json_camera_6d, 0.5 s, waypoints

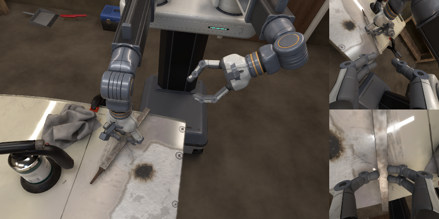R -125 91 726, -8 59 81, -87 -43 23, 14, tips 0 -18 130, 12 13 131, -12 13 131. L 87 -63 647, -84 29 45, -36 -93 -6, 32, tips 0 25 146, 12 -24 147, -12 -24 147. Camera 711, 6 -59 -80
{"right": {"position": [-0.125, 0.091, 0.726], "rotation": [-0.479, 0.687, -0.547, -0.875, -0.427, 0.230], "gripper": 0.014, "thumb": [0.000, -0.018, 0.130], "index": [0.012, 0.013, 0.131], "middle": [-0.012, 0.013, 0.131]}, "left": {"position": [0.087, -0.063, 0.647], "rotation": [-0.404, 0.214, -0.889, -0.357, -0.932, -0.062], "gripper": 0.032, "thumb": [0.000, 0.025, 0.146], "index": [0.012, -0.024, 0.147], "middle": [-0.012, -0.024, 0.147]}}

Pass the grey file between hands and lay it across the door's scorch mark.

{"right": {"position": [-0.105, 0.060, 0.697], "rotation": [-0.450, 0.706, -0.547, -0.886, -0.273, 0.375], "gripper": 0.000, "thumb": [0.000, -0.005, 0.124], "index": [0.012, 0.004, 0.127], "middle": [-0.012, 0.004, 0.127]}, "left": {"position": [0.059, -0.064, 0.659], "rotation": [-0.418, 0.417, -0.807, -0.385, -0.886, -0.259], "gripper": 0.033, "thumb": [0.000, 0.026, 0.145], "index": [0.012, -0.024, 0.147], "middle": [-0.012, -0.024, 0.147]}}
